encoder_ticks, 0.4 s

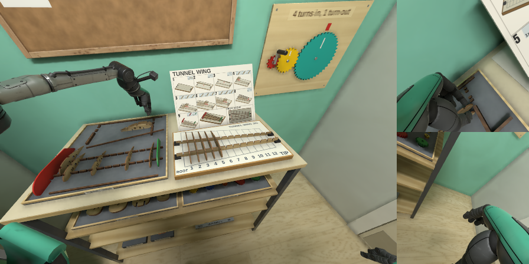R joints 84 111 -125 122 -164 17 -117, 301 -432 711, 0 0 -100, 100 0 0, 96, tips 15 -12 123, 21 106 124, 4 106 125, -13 107 122, -28 104 102. L joints 123 56 -122 73 89 -57 39, 636 421 960, -10 -7 -99, -93 -35 12, 4, tips 15 -33 125, 16 -60 126, 6 -43 74, -10 -40 66, -22 -39 59. Torso joints 219. Base. Head 15 30. Camera 155 24 1280, 74 23 -63, 26 -96 -4
3001,3310,627,3442,182,2239,714,96,15,-12,123,21,106,124,4,106,125,-13,107,122,-28,104,102,3449,2689,658,2873,3063,1395,2492,4,15,-33,125,16,-60,126,6,-43,74,-10,-40,66,-22,-39,59,219,0,0,2048,2224,2394

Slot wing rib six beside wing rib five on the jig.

3001,3310,627,3442,181,2239,714,96,15,-12,123,21,106,124,4,106,125,-13,107,122,-28,104,102,3382,2649,648,2772,3022,1408,2572,4,15,-33,125,16,-60,126,6,-43,74,-10,-40,65,-21,-39,59,219,0,0,2048,2224,2394
